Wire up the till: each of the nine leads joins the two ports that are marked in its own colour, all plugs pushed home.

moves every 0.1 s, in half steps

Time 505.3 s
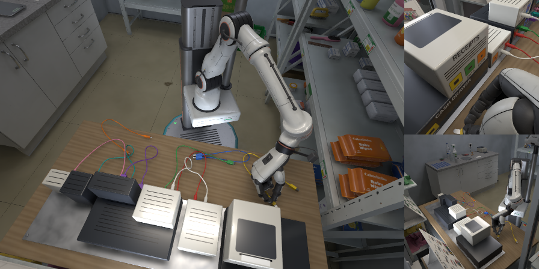C555 R576685305537579451407532481000t520563674i524578675m509564589r485561580l469560572e535593431

R482488509504508466500t503513495i501490496
R481490511504506466500t504513495
R482490509502506467500t502497503i499504503m499498516r500496514l501496513
R488492508500504478500i499504503
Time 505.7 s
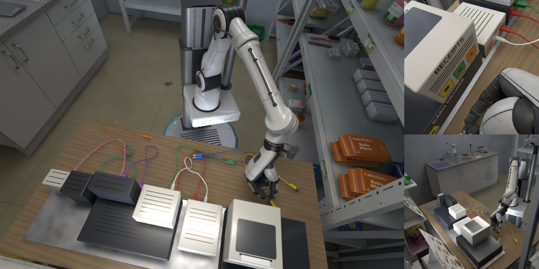C555 R574683307552569450417554487000t520562676i523581677m509561598r486558587l469556579e529590437

Rt502497502i500502502
Ri500496500
R498498501500500500500t500495500i500496500m500500501
R501500504499498506500t500489500i499503500
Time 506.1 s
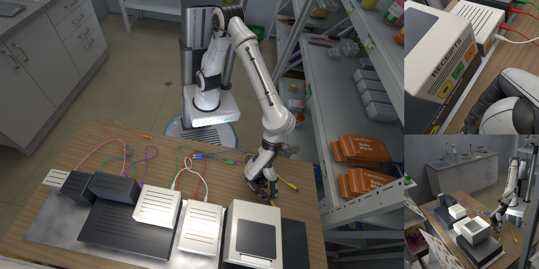C555 R573683307553568449417554486000t521557677i523579678m508562605r485557593l469556585e528590438

R504502509499494513500t500486500i499509500
R507504514497490521500
R508506516496488527500
R511508519496488529500
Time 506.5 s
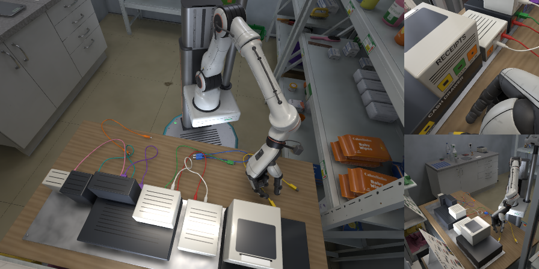C555 R575684310546574452412542480008t521545677i522587678m509562606r485557593l469556585e529590438

R511508519497486531500
R511508519497486531500
R511508519496486529500
R511508519494486531500
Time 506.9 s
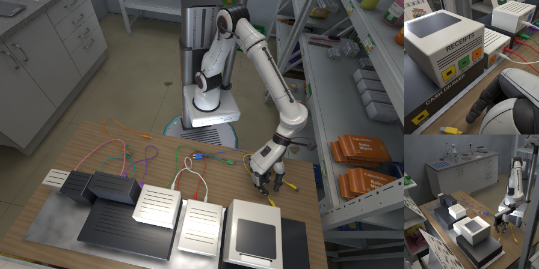C555 R577687315532583454407518468008t521545677i522587678m509562606r485557593l469556585e532590438

R511508519494488531500
R509508518498490526500
R508506512498492518500
R502502506498496511500
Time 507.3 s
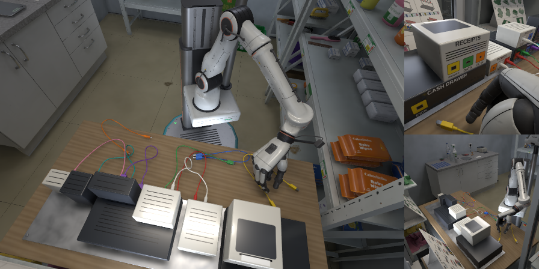C555 R578689317520587454408500461008t521545677i522587678m509562606r485557593l469556585e536591437

R499500503499498503500
hold
Ri500501500
hold
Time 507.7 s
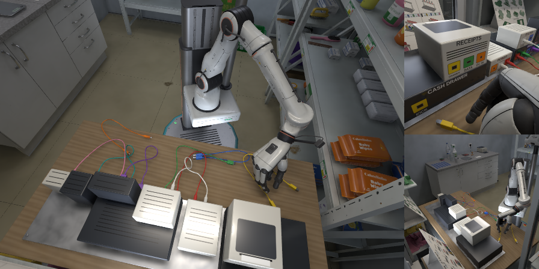C555 R578689318520587454408500460008t521545677i522587678m509562606r485557593l469556585e536591437

R499498488
R503502469
R508510451
R509518446500498500500
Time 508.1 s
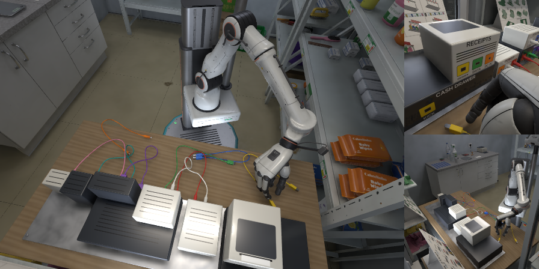C555 R580691310520587455408500460009t521545677i522587678m509562606r485557593l469556585e538593433

R507524459
R502530482m499500500
R499528496i500501500
R498514501
